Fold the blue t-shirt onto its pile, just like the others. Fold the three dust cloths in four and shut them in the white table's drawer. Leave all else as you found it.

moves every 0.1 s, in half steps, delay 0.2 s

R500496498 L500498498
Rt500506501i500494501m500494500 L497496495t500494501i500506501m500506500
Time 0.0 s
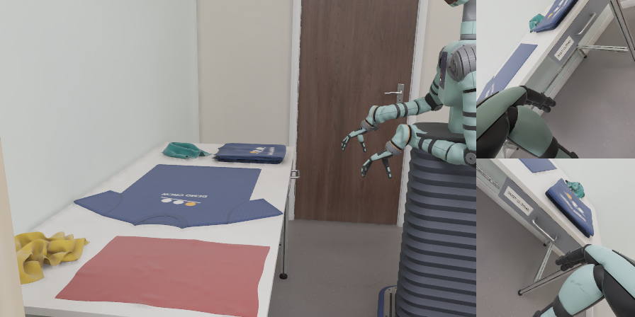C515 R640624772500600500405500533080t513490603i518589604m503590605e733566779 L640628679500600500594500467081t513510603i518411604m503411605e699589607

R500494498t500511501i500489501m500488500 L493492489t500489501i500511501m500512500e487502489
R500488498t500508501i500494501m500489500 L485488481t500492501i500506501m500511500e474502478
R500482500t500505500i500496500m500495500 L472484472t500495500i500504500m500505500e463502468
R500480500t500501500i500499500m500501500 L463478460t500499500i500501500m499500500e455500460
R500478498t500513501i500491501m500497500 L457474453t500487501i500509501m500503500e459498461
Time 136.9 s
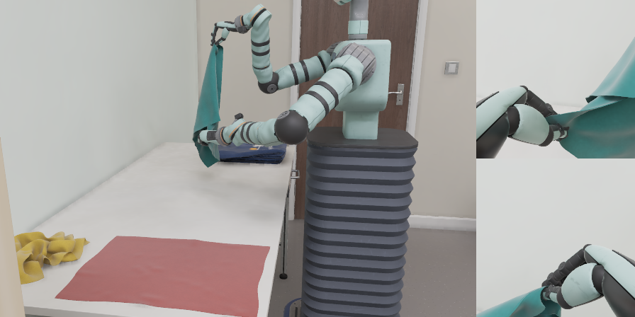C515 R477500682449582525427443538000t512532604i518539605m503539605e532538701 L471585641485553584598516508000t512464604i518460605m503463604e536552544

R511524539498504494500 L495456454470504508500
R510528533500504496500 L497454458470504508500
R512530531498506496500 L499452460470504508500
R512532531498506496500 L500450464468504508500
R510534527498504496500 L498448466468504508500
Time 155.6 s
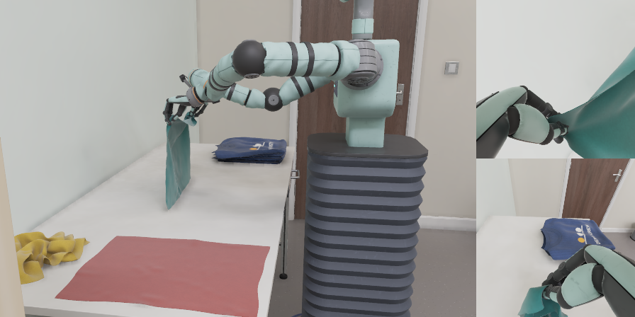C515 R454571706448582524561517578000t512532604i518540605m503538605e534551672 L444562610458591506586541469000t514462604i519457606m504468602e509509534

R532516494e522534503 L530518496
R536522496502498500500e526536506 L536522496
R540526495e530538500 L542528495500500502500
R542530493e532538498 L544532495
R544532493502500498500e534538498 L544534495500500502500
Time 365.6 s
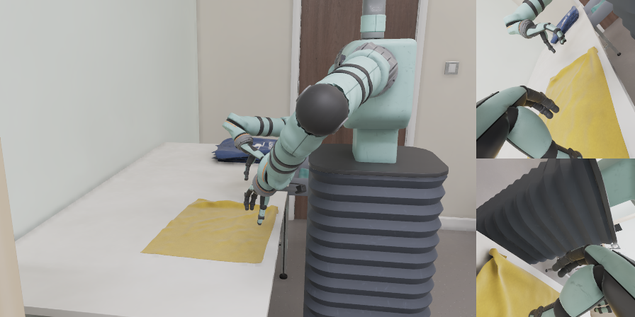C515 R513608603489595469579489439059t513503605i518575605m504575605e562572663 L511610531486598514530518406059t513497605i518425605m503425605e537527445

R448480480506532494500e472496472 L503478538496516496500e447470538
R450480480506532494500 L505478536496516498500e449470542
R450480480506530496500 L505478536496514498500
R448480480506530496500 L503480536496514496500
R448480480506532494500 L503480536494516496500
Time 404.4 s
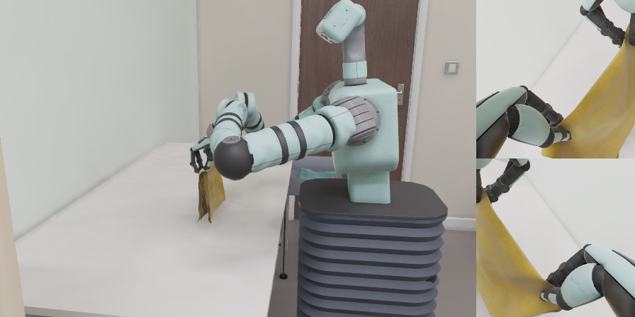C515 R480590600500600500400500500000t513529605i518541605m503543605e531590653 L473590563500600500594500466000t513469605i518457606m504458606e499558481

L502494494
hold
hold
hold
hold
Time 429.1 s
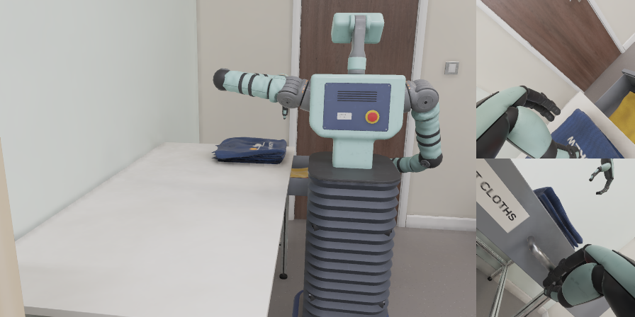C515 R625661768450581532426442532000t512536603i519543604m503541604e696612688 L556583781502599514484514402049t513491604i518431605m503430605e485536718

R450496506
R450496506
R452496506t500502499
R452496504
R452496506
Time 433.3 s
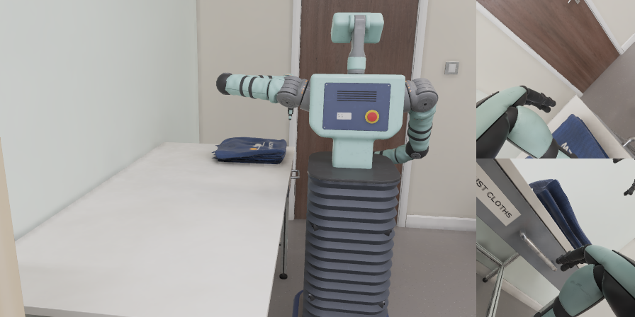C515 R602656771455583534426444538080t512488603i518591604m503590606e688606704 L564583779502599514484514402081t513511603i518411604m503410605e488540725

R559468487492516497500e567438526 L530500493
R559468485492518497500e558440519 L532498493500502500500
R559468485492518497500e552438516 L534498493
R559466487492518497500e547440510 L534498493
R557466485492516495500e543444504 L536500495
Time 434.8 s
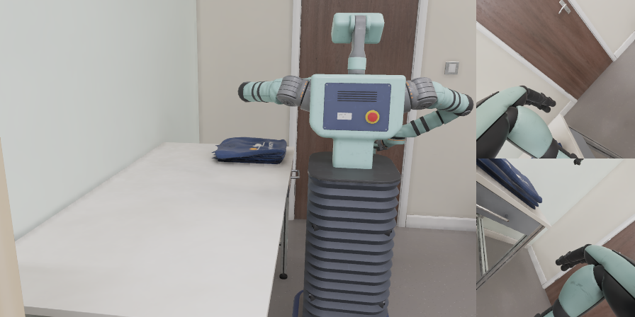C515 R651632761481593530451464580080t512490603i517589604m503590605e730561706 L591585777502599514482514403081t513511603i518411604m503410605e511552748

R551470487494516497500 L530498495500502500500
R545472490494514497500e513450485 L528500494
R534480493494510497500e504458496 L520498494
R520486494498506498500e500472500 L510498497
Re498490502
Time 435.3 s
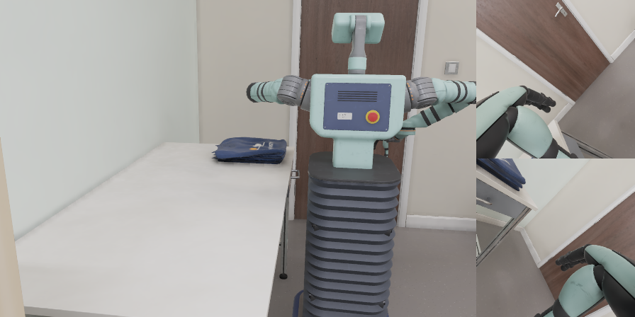C515 R667624758489596525464473589080t512490603i517589604m503590605e735547700 L600586776502599514481514403081t513511603i518411604m503410605e520553753

hold
L500496498
hold
hold
hold
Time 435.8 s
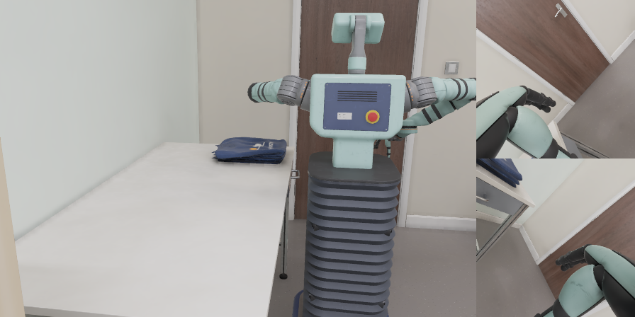C515 R669623757490596525466473590080t512490603i517589604m503590605e736544699 L601586776502599514481514403081t513511603i518411604m503410605e522553754

hold
hold
hold
hold
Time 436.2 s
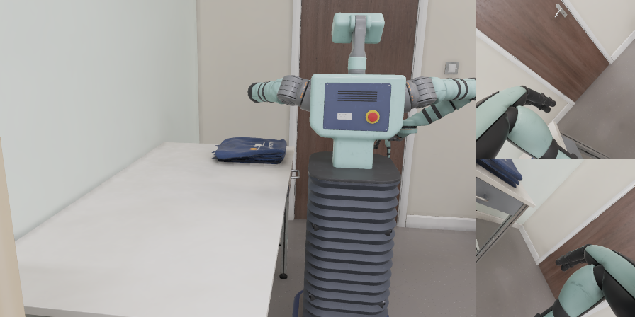C515 R669623757490596525466473590080t512490603i517589604m503590605e736544699 L601586776502599514481514403081t513511603i518411604m503410605e522553754

hold
hold
hold
hold
hold
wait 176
done
